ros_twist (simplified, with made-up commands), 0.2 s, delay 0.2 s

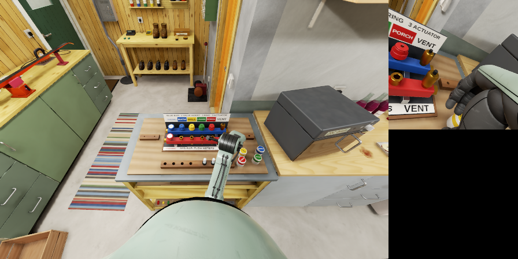R 576 -138 1015, 8 -5 -100, 87 -48 10, 32, tips 19 31 149, 31 82 150, 8 82 150, -13 48 80. Base. Head 7 49. Camera 107 9 1680, 65 8 -75, 12 -99 0

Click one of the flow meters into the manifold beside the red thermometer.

twist: {linear: {x: -0.064, y: -0.014, z: -0.025}, angular: {x: 0.03, y: 0.01, z: 0.32}}
gripper: {position: 0.032}
thumb: {thumb_x: 0.000, thumb_y: 0.000, thumb_z: 0.000}
index: {index_x: 0.000, index_y: 0.000, index_z: 0.000}
middle: {middle_x: 0.000, middle_y: 0.000, middle_z: 0.000}
ring: {ring_x: 0.000, ring_y: 0.000, ring_z: 0.000}
cmd_vel: {linear: {x: 0.000, y: 0.000}, angular: {z: 0.00}}
head: {pan: 0.00, tilt: 0.00}
